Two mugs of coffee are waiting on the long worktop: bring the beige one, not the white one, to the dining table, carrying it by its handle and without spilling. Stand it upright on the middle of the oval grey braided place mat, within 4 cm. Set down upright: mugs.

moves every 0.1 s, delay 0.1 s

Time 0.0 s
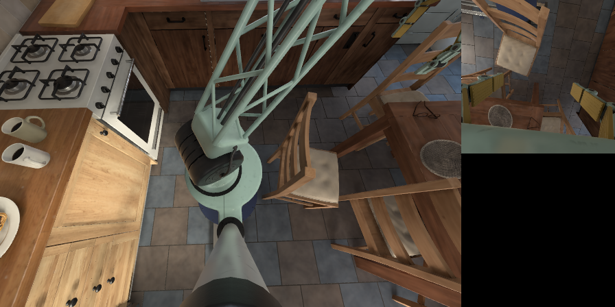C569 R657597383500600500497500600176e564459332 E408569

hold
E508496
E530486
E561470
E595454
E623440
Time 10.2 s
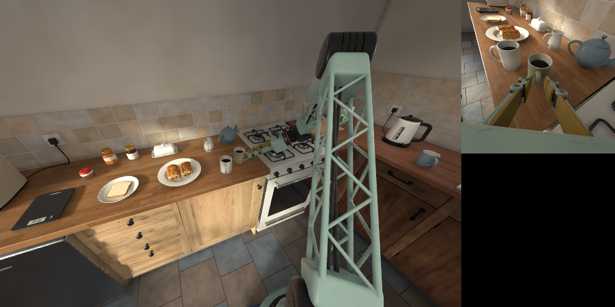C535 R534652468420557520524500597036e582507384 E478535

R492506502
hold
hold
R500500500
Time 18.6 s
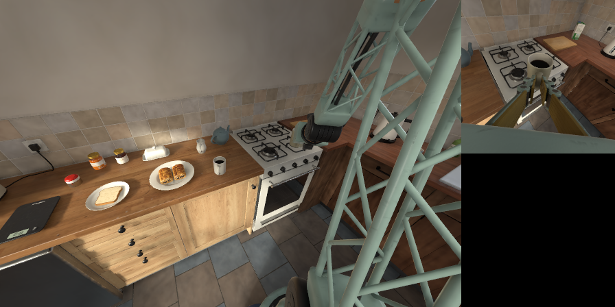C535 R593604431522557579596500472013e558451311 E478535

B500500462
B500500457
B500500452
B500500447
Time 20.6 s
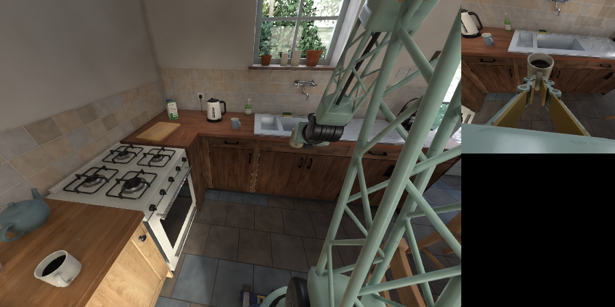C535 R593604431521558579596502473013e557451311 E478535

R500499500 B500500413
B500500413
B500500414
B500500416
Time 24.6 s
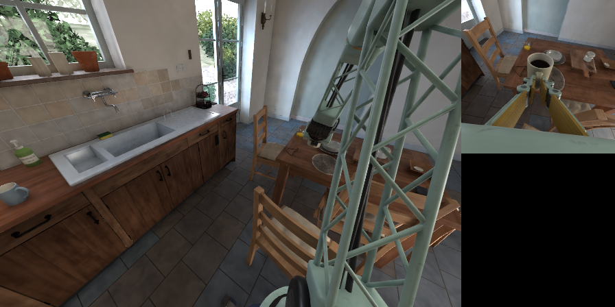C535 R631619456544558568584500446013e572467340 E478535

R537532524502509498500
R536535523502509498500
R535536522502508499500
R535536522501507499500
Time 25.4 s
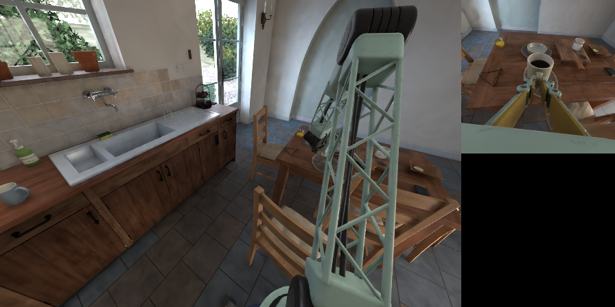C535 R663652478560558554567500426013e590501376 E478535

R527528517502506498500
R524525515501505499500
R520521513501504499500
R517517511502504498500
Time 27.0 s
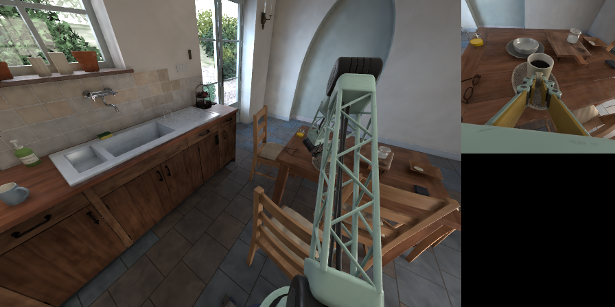C535 R680670489567557547557500418013e598522389 E478535

hold
hold
hold
hold
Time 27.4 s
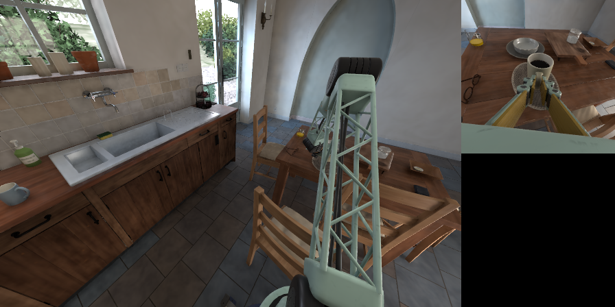C535 R680670489567557547557500418013e598522389 E478535

R500498499
hold
hold
R500499500
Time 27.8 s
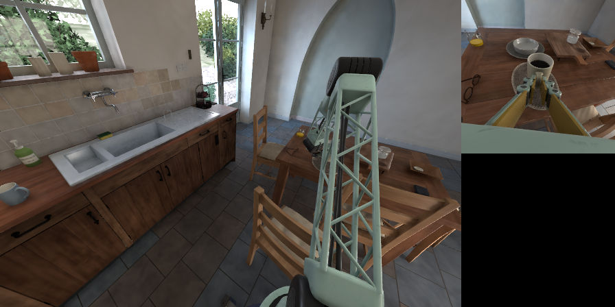C535 R680669488567557547557500418013e598522389 E478535

R501500502
R503503504
R508508507501500498500
R512514511
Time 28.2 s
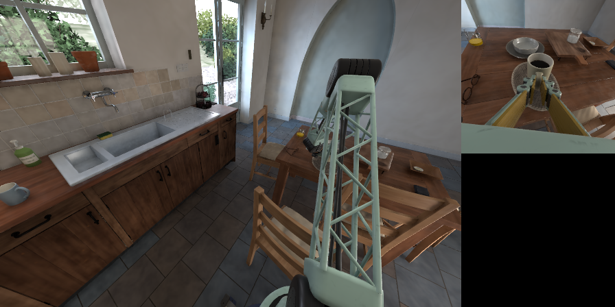C535 R681671490567557547557500418013e599525390 E478535

R515519515502500497500
R516520517
R514520514
R509518509502499498500
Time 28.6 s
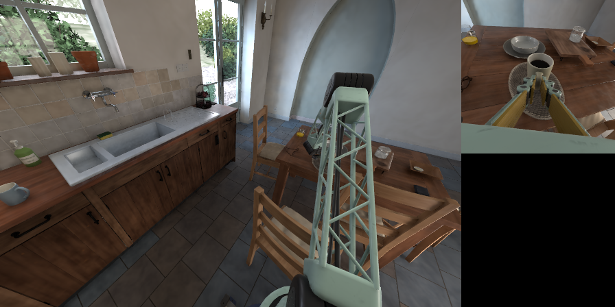C535 R688680497568556546556499417013e603536395 E478535

R504515505
R501512501
R500509499
R500506499
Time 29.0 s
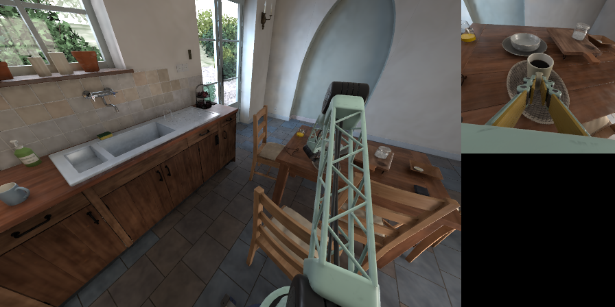C535 R689686498569555548557500418013e604542397 E478535

R500503500
R499501500
hold
hold
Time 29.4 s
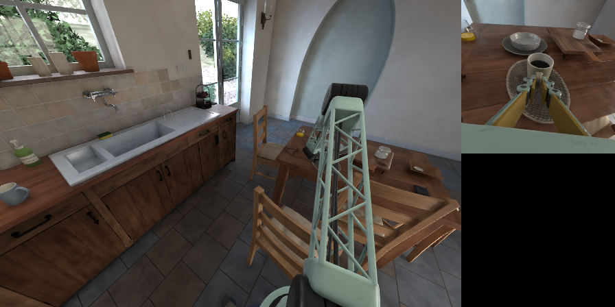C535 R689687498569554548557500418013e604543397 E478535

R500501500499500501528
hold
hold
R500501500
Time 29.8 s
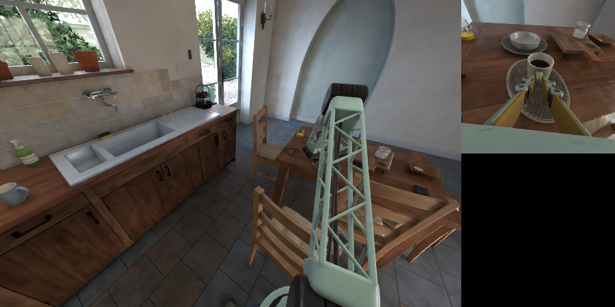C535 R689687498569555547557500418027e604543397 E478535

hold
hold
R498499499500500500504
R494497496
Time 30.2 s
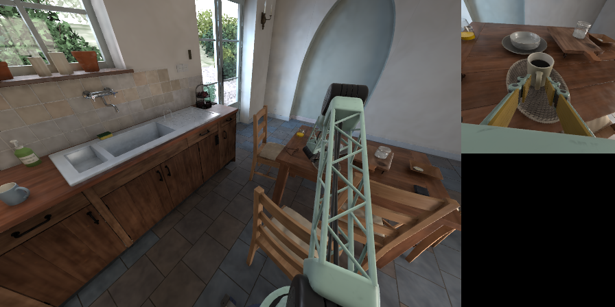C535 R689688498569555548557500418044e605543397 E478535

R488494492500500500509
R481490487
R475486483500501500517
R470484480
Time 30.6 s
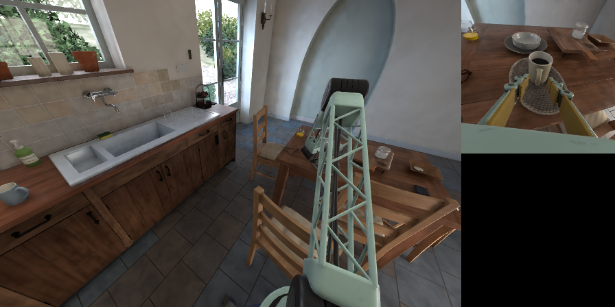C535 R683684494568555548558500418058e602538396 E478535

R469483479499501500527
R468482477
R471483479499501500523
R476485483
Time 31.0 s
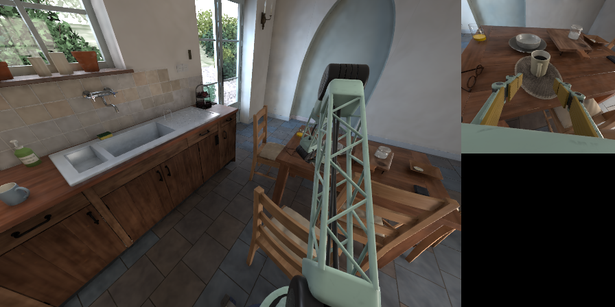C535 R669677484568555548558500418094e594527393 E478535

R483490488499501500508
R489493493
R494497496
hold
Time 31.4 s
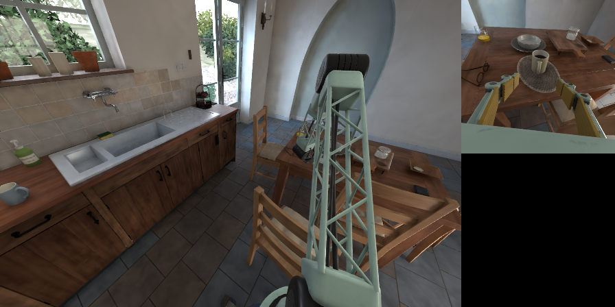C535 R663673479569555548557500418107e588520391 E478535

hold
hold
hold
hold
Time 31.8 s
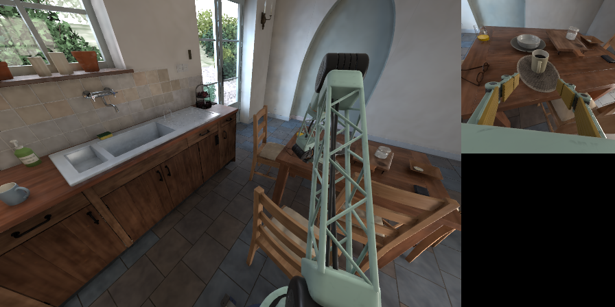C535 R663673480569555548557500418107e588520391 E478535

hold
hold
hold
hold
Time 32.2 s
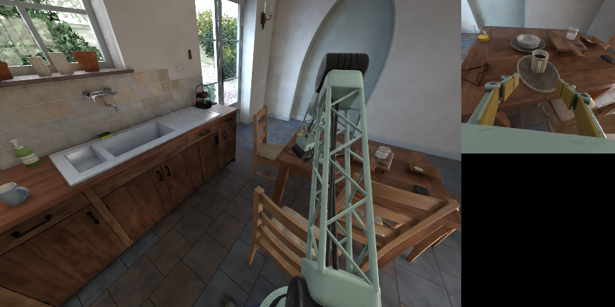C535 R663673480569555547557500418107e588520391 E478535

hold
hold
hold
hold
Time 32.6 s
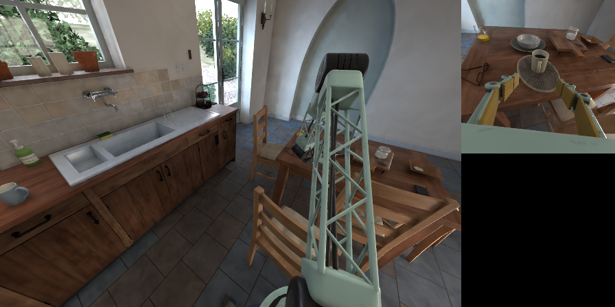C535 R663673480569555547557500418107e588520391 E478535

hold
hold
hold
hold
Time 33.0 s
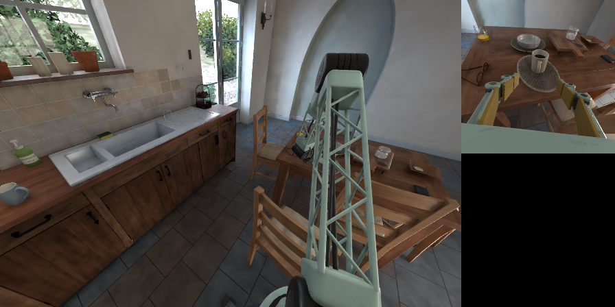C535 R663673480569555547557500418107e588520391 E478535

done
